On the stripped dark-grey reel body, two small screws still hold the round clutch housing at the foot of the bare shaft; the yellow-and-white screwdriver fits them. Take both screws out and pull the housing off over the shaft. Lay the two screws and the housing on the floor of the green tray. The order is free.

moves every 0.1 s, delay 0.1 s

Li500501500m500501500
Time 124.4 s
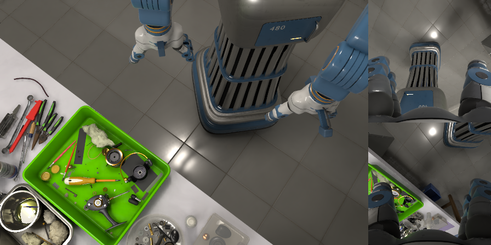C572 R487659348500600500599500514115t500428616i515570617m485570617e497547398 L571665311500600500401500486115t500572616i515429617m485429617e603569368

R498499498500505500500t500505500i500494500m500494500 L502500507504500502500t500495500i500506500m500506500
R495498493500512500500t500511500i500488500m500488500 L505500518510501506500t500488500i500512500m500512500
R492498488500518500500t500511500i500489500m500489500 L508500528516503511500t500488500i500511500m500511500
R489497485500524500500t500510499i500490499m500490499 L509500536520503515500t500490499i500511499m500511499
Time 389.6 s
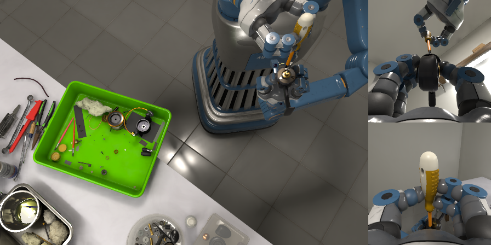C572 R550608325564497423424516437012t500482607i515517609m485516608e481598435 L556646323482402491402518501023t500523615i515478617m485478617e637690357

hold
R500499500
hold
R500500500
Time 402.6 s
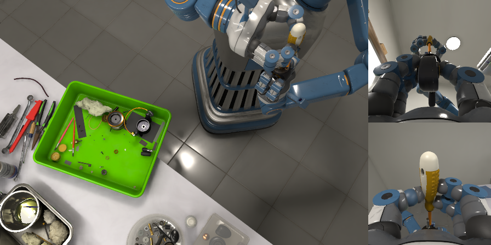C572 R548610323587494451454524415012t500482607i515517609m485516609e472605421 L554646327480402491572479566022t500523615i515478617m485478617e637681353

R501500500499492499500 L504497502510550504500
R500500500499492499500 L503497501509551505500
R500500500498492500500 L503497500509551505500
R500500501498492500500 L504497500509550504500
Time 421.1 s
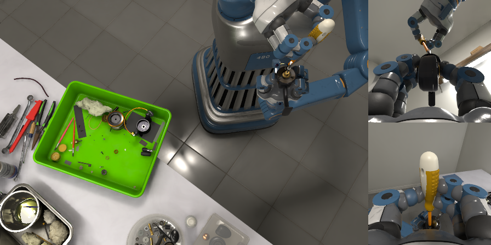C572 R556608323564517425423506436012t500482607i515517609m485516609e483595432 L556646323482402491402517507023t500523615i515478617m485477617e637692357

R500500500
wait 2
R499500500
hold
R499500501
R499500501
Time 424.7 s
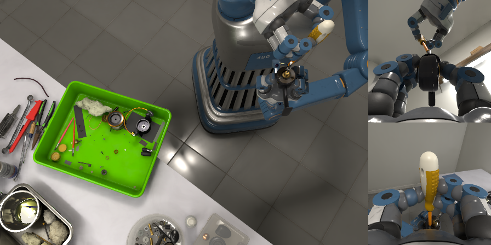C572 R556608323564517425423507437012t500482607i515517609m485516609e484595431 L556646323482402491402517507023t500523615i515478617m485477617e637692357

R495500500500500496500
R492500500500501493500
R490501500500501490500
R489502500501501489500
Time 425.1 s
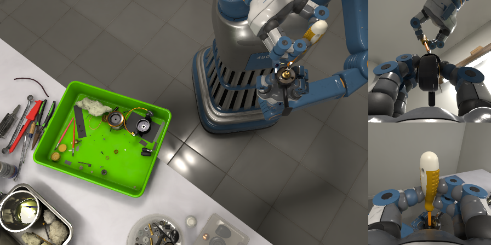C572 R553608323564512424423513437012t500482607i515517609m485516609e479599430 L556646323482402491402517507023t500523615i515478617m485477617e637692357

R489502499501501489500
R492502500501500491500
R494502500500500494500 L500499501500501500500
R497501501500499497500 L499498501501507501500
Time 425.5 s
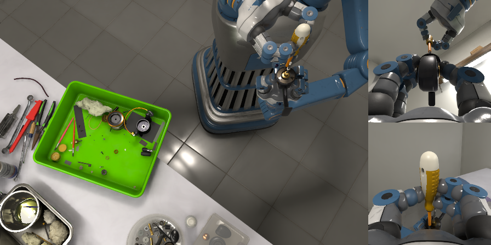C572 R549609322565503424426525438012t500482607i515518609m485516608e467611425 L556646323482402491402517507023t500523615i515478617m485477617e637692357

R499500501500498499500 L499498500502514502500
R500500500499496500500 L498498501504525502500
R500500500499494500500 L497499502507536503500
R500500501499493500500 L497499502509545504500
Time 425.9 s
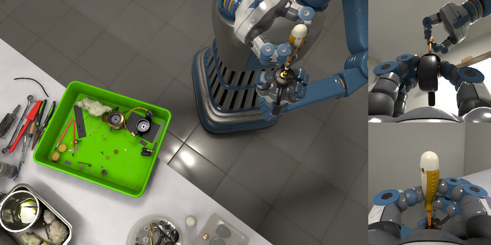C572 R549610322568501427429527434012t500482607i515518609m485516608e465614424 L555646323482402491408514536022t500523615i515478617m485477617e637691357

R500500501498492500500 L497498503510551505500
R500499500498492499500 L497498504510553505500
R500500500498492499500 L498499504510554505500
R500500501498492500500 L499498505510554505500
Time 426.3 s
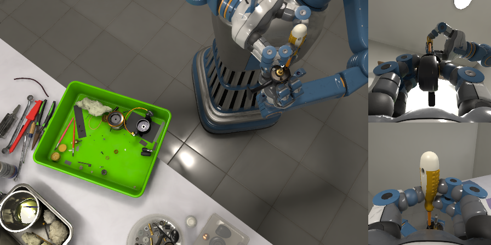C572 R548610322576499435438526426012t500482607i515518609m485516608e464615422 L554646324482402490459498591022t500523615i515478617m485477617e636687355

R500500501498492500500 L499498505510553505500
R500500500498492500500 L500498505510553505500
R500500500498492499500 L501498504510553505500
R500500500499492499500 L503497504510554505500
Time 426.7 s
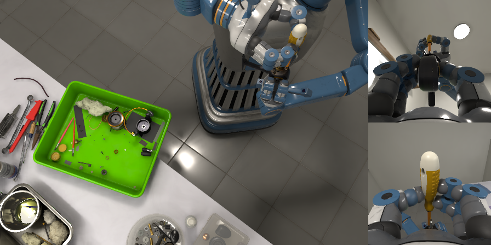C572 R548610322584496445448524418012t500482607i515518609m485516608e464616419 L554646326481402490539483591022t500523615i515478617m485477617e637684354

R500500501499491500500 L503497504510554505500
R500500501498491500500t500509494m500493496 L503497502510553504500
R500500500498492499500t500510492m500492495 L504498501510553504500
R500500500498492499500 L504498501510553505500
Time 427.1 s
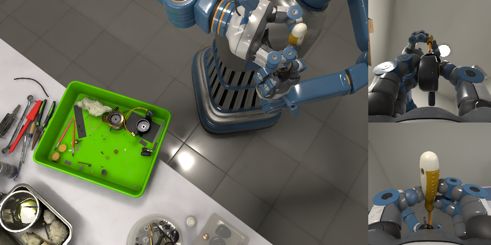C572 R548610322590494457459523412012t500482607i515517609m485516609e463617415 L555646327480403491593478530022t500523615i515478617m485477617e638680354

R500500501498492500500t500509493m500493495 L504497501510554505500
R500500501498492500500t500507495i500493496m500495496 L504497500510554505500
R500500500498492500500 L504498499510553505500
R500500500499492499500t500509494i500492496m500493496 L503498497510553505500
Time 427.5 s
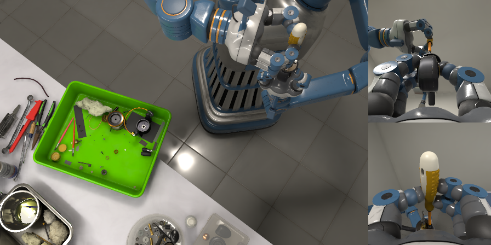C572 R548610322594492468470520407012t500482607i515517609m485516609e463618410 L557645327480402492586487450022t500523615i515478617m485477617e639677353

R500500500499492499500t500510493i500491495m500493495 L502498497510554505500
R500500501498491499500t500509493 L502498497510554504500
R500499501498491499500t500508494i500492496m500494496 L501498496510553504500
R500499500498492500500t500509494i500492495 L500499496510553505500
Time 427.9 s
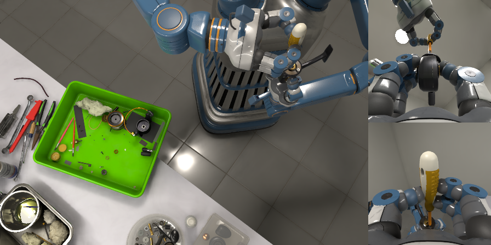C572 R548610322598490481483519403012t500482607i515517609m485516608e463620404 L558645326481402492522503402022t500523615i515478617m485477617e639675353

R500500500498492500500t500508495i500493496 L500499496510553505500
R500500501499493499500t500507495m500495497 L499499497510550504500
R500500501499493499500t500508494m500494496 L498499497509546504500
R500500501498494500500m500495497 L498499498507537504500
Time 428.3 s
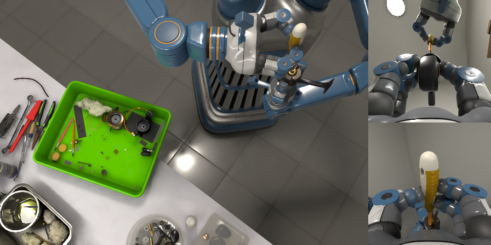C572 R548610322599489492494517402012t500482607i515517609m485516609e464622398 L558646324482402492447517417022t500523615i515478617m485477617e638674352

R501500500499496500500 L498499499505527503500
Rt500507495 L500500500502514501500
Rt500508494m500494496 L500501501500504500500
Rt500510493i500491495m500493496 L500501501
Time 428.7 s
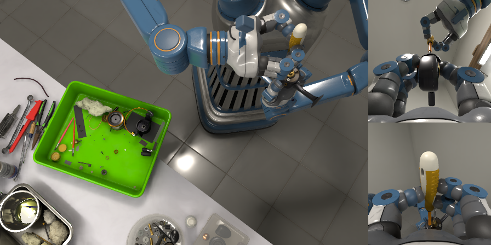C572 R548610322599488498500516401012t500482607i515517609m485516609e465623394 L558646323482402492422519440022t500523615i515478617m485477617e636674352

Rt500507495i501493496m500495497 L501502501500500500500
L501502501
Rt500508494m500494496 L501502501
Rt500507495m500495497
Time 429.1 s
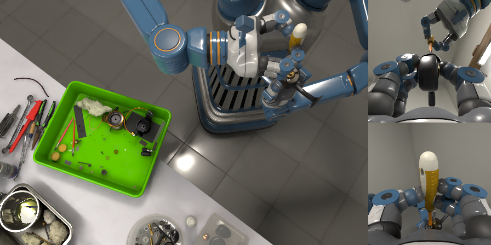C572 R548610322599488497499516401012t500482607i516517609m485516609e464624394 L558647324482402492422519440023t500523615i515478617m485477617e636674352

hold
hold
R500499501500501500500 L500499501498489499500
R500499501500503500500 L501499502496477498500
R500499501501505501500 L502499503493466497500
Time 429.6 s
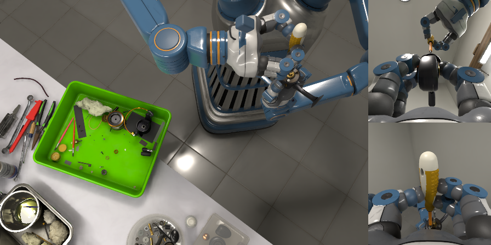C572 R548610322599488497499516401012t500482607i516517609m485516609e464623395 L558647324482402492427519435023t500523615i515478617m485477617e636674352

R500499501501507501500 L502498504491457496500e502499500
R500499501501508500500 L501498504491452496500e502499500
R500499501502508500500 L500498504491449496500
R500499500502507501500 L500499504490448495500
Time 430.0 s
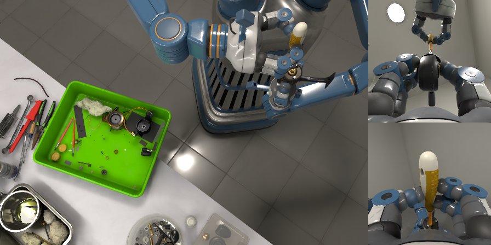C572 R548609322599489487489517402012t500482607i516517609m485516609e464622400 L559647325482402492479511403023t500523615i515478617m485477617e638674352

R500499500502507501500 L500499505490448495500
R500499501502508501500 L498499504490448496500
R500499501501508501500 L497499504490449496500
R500499501501508501500 L497499503490449495500
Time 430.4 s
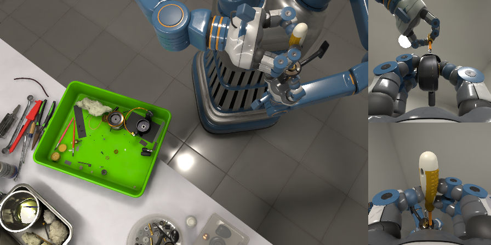C572 R548609322597491475477520405012t500482607i516517609m485516609e464619406 L558647327481402492555496417023t500523615i515478617m485477617e639676353

R500499501502508501500 L497499502490448495500
R500499501502508500500 L496499502490448495500
R500499501501508501500 L495499502490448496500
R501499500501508502500 L496500500490448496500
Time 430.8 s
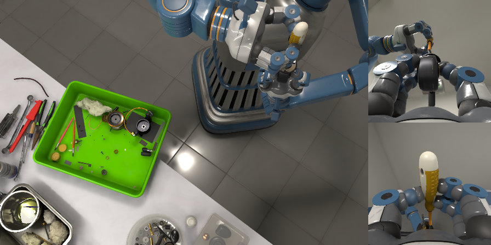C572 R548609322593493463466522409012t500482607i516517609m485516609e464617412 L557647327480402492597481482023t500523615i515478617m485477617e639679353

R502499500502508502500 L497500499490448495500
R503499501501507504500 L497500499490448495500
R505498501501507505500 L497499498490448496500
R506498501501508506500 L497499497490449496500
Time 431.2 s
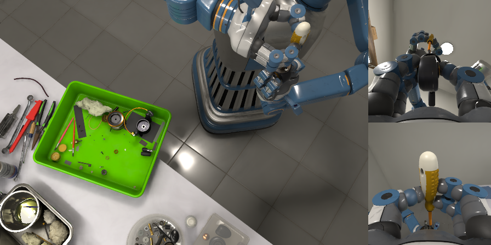C572 R549609322588498453454522414012t500482607i516517609m485516609e466614417 L555647327480402491578478559023t500523615i515478617m485477617e638683354

R506499501501508507500 L498500497490449496500e496505501
R506498501500507507500 L499499497490448496500
R506498501500507507500 L499499496490448496500
R506499501500508507500 L500499496491448496500
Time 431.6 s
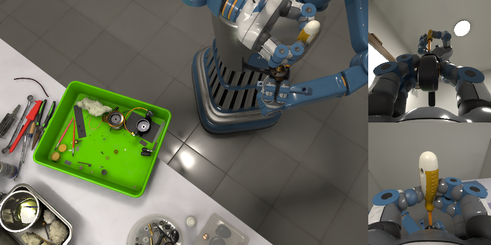C572 R552608323582507443442518420012t500482607i516517609m485516609e471606422 L554647326481402491511488599023t500523615i515478617m485477617e637686355

R507499501500508507500 L502497497491448496500
R506499502499507506500 L502497497490448495500
R505499501499507505500 L503498497490449495500e500499499
R503499500500507504500 L502498498491453496500e501494498
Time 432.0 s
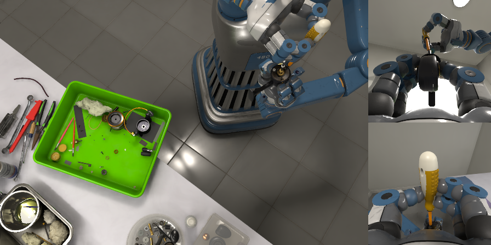C572 R555608323573514434432511427012t500482607i516517609m485516609e478600427 L555646324482402490437504577023t500523615i515478617m485477617e636690356

R502499501500507503500 L502498499492458496500
R501499501499505501500 L503498499494466497500
R500499501499504500500 L502498500495474498500
R500499500500503500500 L501499500496483498500
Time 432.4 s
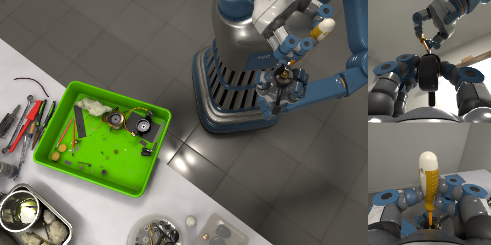C572 R556608323566517427425507434012t500482607i516517609m485516609e482596430 L556646323482402490404515523023t500523615i515478617m485477617e637689356

L501499501498490499500
hold
L499499500500499500500
hold
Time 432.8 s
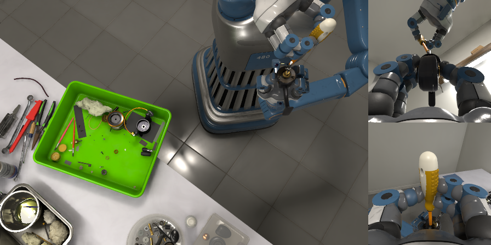C572 R556608323564517425423507436012t500482607i516517609m485516609e483596431 L556646323482402491402517505023t500523615i515478617m485477617e637690357

R500500501
hold
R500500501i499493496
R500500502
R500500502
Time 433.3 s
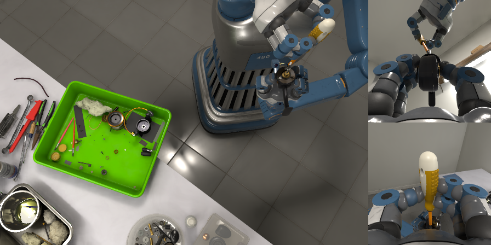C572 R556608323564517425423507436012t500482607i515517609m485516609e483596431 L556646323482402491402517505023t500523615i515478617m485477617e637690357

hold
R500500501
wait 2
R500500500
hold
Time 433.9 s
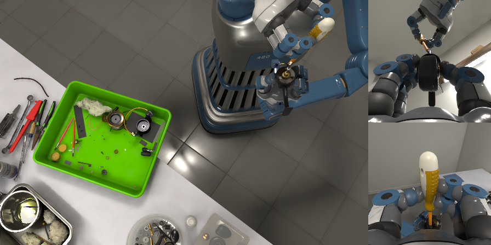C572 R556608324564517425423507436012t500482607i515517609m485516609e483596432 L556646323482402491402517505023t500523615i515478617m485477617e637690357

R500500500
R499500500
R500500500
hold
R501500500
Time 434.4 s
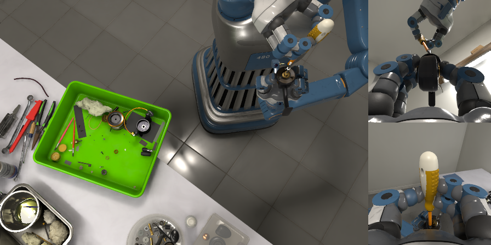C572 R555608323564517425423507436012t500482607i515517609m485516609e482596431 L556646323482402491402517505023t500523615i515478617m485477617e637690357

hold
R500500500
R499500500
hold
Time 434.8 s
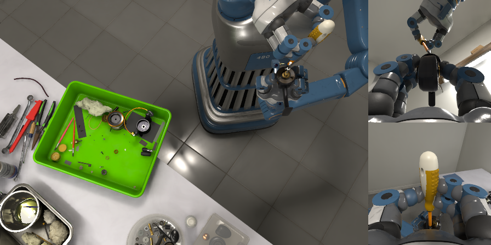C572 R556608323564517425423507436012t500482607i515517609m485516609e482596431 L556646323482402491402517505023t500523615i515478617m485477617e637690357

hold
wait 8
R500499500
hold
R500500500
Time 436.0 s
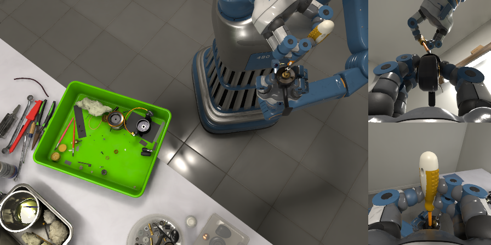C572 R555608323564517425423507436012t500482607i515517609m485516609e482596431 L556646323482402491402517505023t500523615i515478617m485477617e637690357

hold
hold
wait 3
Lt500485492m507514492
hold
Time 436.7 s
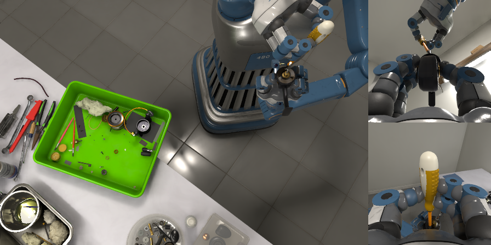C572 R555608323564517425423508436012t500482607i515517609m485516609e482596431 L556646323482402491402517505023t500523615i515478617m485477617e637690357

hold
R499500500
hold
R500500500
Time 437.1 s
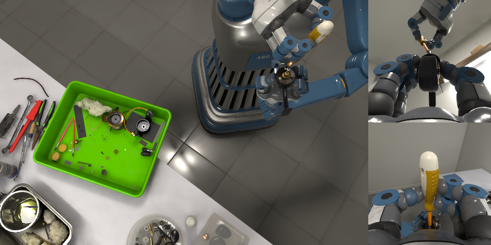C572 R555608323564517425423508436012t500482607i515517609m485516609e482596431 L556646323482402491402517505022t500523615i515478617m484478616e637690357

R501500501
hold
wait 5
R501499500
hold
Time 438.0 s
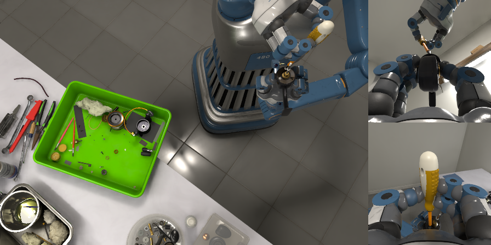C572 R555608323564517425423507436012t500482607i515517609m485516609e482596431 L556646323482402491402517505022t500523615i515478617m484478616e637690357

R501499501
L500499501
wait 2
R499500501
hold
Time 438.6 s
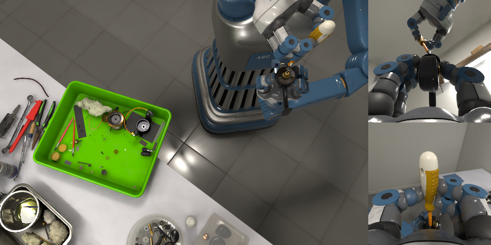C572 R556608323564517425423507436012t500482607i515517609m485516609e483596431 L556646323482402491402517505022t500523615i515478617m484478616e637690357

R499500500
hold
Ri501493496m499496498
R500500501
